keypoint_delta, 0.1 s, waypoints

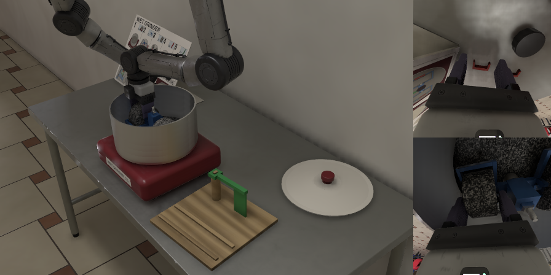R -242 797 1398, 0 100 -1, 61 0 -79, 62. L -250 955 1639, 0 100 0, -58 0 -82, 56. Base. Camera 987, -2 55 84, 100 4 0

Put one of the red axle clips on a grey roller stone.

R500500500 L500519498500500502499499502 B500500500
